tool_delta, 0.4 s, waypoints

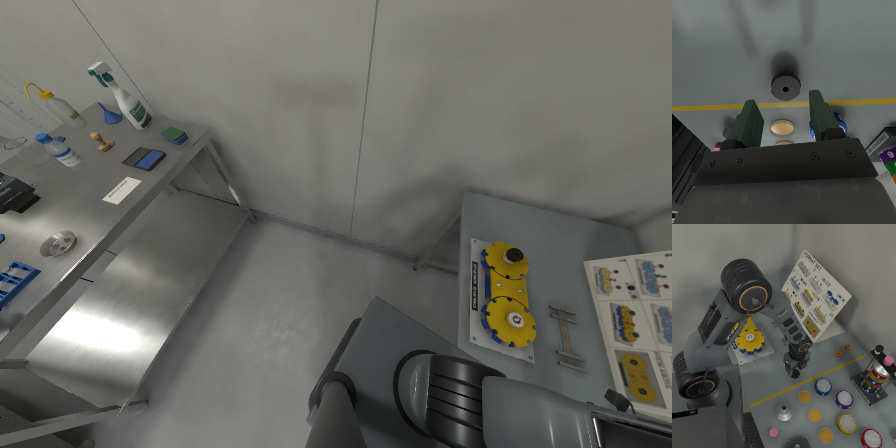R 542 676 -162, -1 100 1, 98 1 -19, 58. Base. Camera 1600, 0 86 52, 100 0 0

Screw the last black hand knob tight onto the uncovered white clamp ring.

R499503553500500500500
